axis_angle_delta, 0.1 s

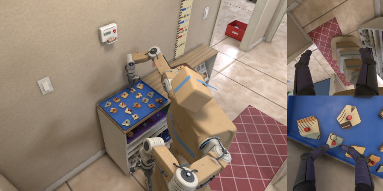R 213 -688 52, -2 0 -100, 63 77 -1, 31, tips 0 -24 146, 0 24 147. L 370 164 182, 1 0 -100, 0 -100 0, 126, tips 0 75 146, 0 -74 147. Base. Camera 548 621 1286, -23 -67 -70, -95 31 1

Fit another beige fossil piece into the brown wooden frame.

right position: -0.2 -0.1 -0.5; rotation: 0.01 0.28 0.96 0.1; gripper: 2.5; thumb: 0.0 0.4 0.0; index: 0.0 -0.5 0.0
left position: 0.0 0.0 0.0; rotation: 0.54 -0.84 -0.06 0.1
base: 0.0 0.0 0.0
